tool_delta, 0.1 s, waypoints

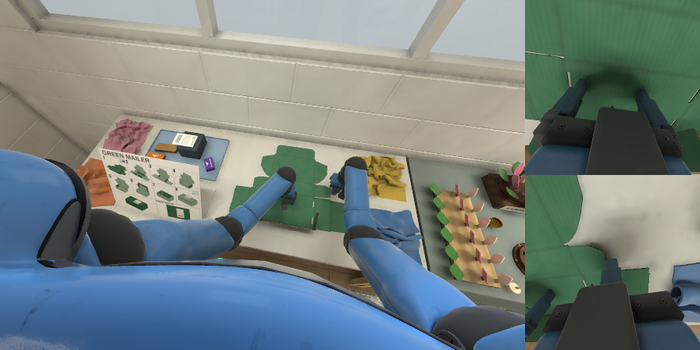R 339 865 415, -5 100 1, 98 5 -18, 0. L 91 891 385, 0 100 1, 97 0 -23, 94. Base. Head 13 60. Camera 905, 0 86 50, 100 0 0

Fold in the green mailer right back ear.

R500502526495500500501 L496498512500499501501 B500500500 E499500
